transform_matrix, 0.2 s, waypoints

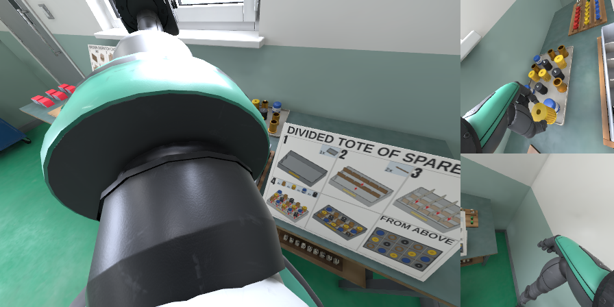R 418 -310 527, 0 0 -100, 100 0 0, 96, tips 15 -12 123, 21 106 124, 4 106 125, -13 107 122, -28 104 102. L 176 765 143, 0 1 -100, -100 8 0, 21, tips 15 -22 125, 16 -71 125, 6 -44 63, -10 -40 57, -21 -41 52. Base. Head 71 48. Camera 62 75 532, 15 63 -76, 94 -33 -8
right matrix: -0.002 1.000 0.004 0.418 1.000 0.002 -0.004 -0.310 -0.004 0.004 -1.000 0.527; gripper: 0.096; thumb: 0.015 -0.012 0.123; index: 0.021 0.106 0.124; middle: 0.004 0.106 0.125; ring: -0.013 0.107 0.122; little: -0.028 0.104 0.102
left matrix: -0.077 -0.997 0.004 0.176 -0.997 0.077 0.008 0.765 -0.009 -0.003 -1.000 0.143; gripper: 0.021; thumb: 0.015 -0.022 0.125; index: 0.016 -0.071 0.125; middle: 0.006 -0.044 0.063; ring: -0.010 -0.040 0.057; little: -0.021 -0.041 0.052
base: 0.000 0.000 0.000
head: 1.234 0.844

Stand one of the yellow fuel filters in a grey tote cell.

right matrix: -0.001 1.000 0.000 0.417 1.000 0.001 -0.002 -0.309 -0.002 0.000 -1.000 0.527
left matrix: -0.198 -0.980 0.001 0.098 -0.980 0.198 0.000 0.700 0.000 -0.001 -1.000 0.145; gripper: 0.006; thumb: 0.016 -0.033 0.122; index: 0.017 -0.061 0.123; ring: -0.010 -0.042 0.056; little: -0.021 -0.042 0.051
base: 0.000 0.000 -0.001
head: 1.223 0.847
